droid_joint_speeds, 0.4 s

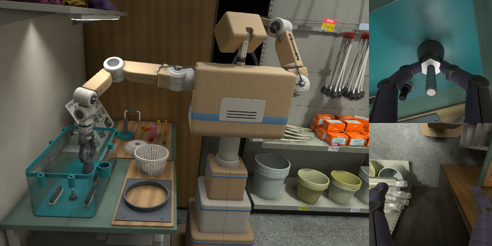R joints 155 -11 -143 65 -68 83 60, 390 -119 474, 0 0 -100, 0 100 0, 126, tips 0 -74 146, 0 74 147. L joints 112 75 101 84 60 8 -90, -68 677 67, 0 0 -100, 95 -33 0, 21, tips 0 20 145, 0 -18 146. Torso joints 524. Base. Camera -1168 314 711, 93 -6 -37, -4 -100 7

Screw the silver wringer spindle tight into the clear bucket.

[0.00, 0.00, 0.00, 0.00, 0.00, 0.00, 0.00, 0.00, 0.000, 0.000, 0.000, 0.000, 0.000, 0.000, -0.29, -0.01, 0.16, -0.04, 0.13, -0.06, -1.89, 0.95, 0.000, 0.000, 0.000, 0.000, 0.000, 0.000, 0.000, 0.000, 0.000, 0.000]
